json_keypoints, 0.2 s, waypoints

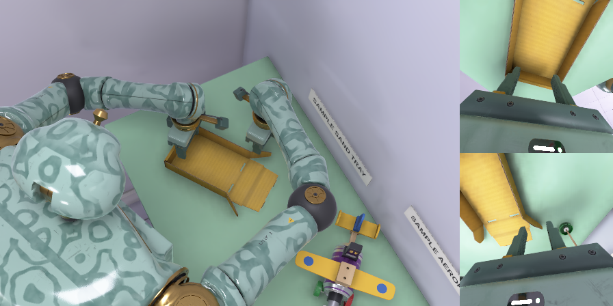R 520 -53 71, -2 -1 -100, 99 17 -2, 40. L 402 87 67, 1 0 -100, -96 -28 -1, 63. Base. Camera -59 -370 1383, 35 25 -90, 64 -77 3
{"right": {"points": [522.5, -51.9, 191.1, 490.9, -57.9, 71.7, 550.1, -47.7, 70.6]}, "left": {"points": [400.5, 87.1, 187.1, 361.6, 75.3, 66.7, 441.6, 98.6, 67.4]}, "base": [0.0, 0.0, 0.000]}

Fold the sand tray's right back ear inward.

{"right": {"points": [528.5, -54.0, 189.7, 499.1, -60.7, 69.7, 558.0, -49.0, 69.6]}, "left": {"points": [400.7, 85.7, 186.5, 361.0, 77.0, 66.2, 442.5, 93.9, 66.9]}, "base": [-0.1, 0.4, 0.001]}
